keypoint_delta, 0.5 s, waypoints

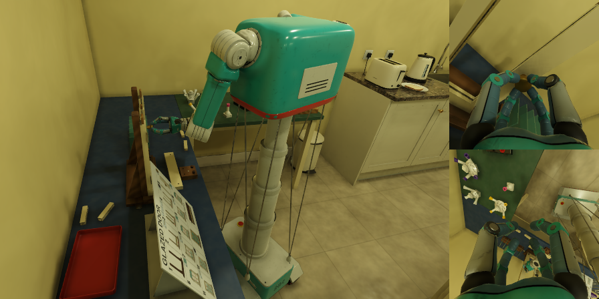R 255 364 1521, -29 95 14, -3 13 -99, 30, tips 0 -22 123, 22 0 123, 0 22 123, -21 0 123. L -289 610 1092, -96 0 -27, 3 -99 -10, 21, tips 0 16 123, 18 0 123, 0 -18 123, -16 0 123. Base. Camera 1585, 4 55 84, 100 -7 0

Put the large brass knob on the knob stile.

R500500500500500504500501495t500500500i499500500m500500500r500500500 L500502501493526524507475475t501478487i470499480m506532479r527499482 B500500500
